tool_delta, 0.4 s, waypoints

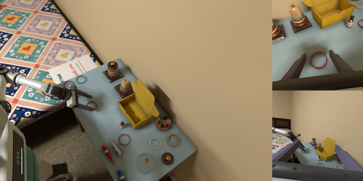R -91 745 132, 4 7 100, 100 0 -4, 128. L -213 1064 649, 65 74 18, 26 1 -97, 83. Base. Camera 1871, 6 81 58, 100 -7 0

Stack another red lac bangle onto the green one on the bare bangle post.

R500500500 L481500522499500500500
